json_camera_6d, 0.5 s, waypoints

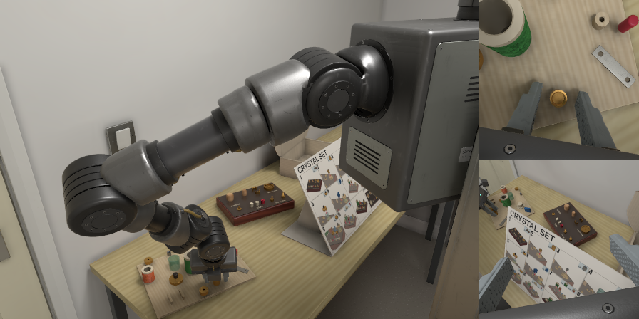R 412 -181 1099, -82 51 24, -8 -54 84, 110. L -62 314 949, 1 67 74, 100 -5 4, 39. Base. Camera 709, -3 -91 -42
{"right": {"position": [0.412, -0.181, 1.099], "rotation": [-0.562, -0.672, -0.483, -0.084, -0.535, 0.841], "gripper": 0.110}, "left": {"position": [-0.062, 0.314, 0.949], "rotation": [-0.064, -0.741, 0.668, 0.998, -0.053, 0.037], "gripper": 0.039}, "base": [0.000, 0.000, 0.000]}

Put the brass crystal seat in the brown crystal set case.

{"right": {"position": [0.412, -0.181, 1.099], "rotation": [-0.562, -0.672, -0.483, -0.083, -0.535, 0.841], "gripper": 0.110}, "left": {"position": [-0.063, 0.313, 0.949], "rotation": [-0.064, -0.741, 0.668, 0.998, -0.053, 0.037], "gripper": 0.014}, "base": [0.000, 0.000, 0.000]}
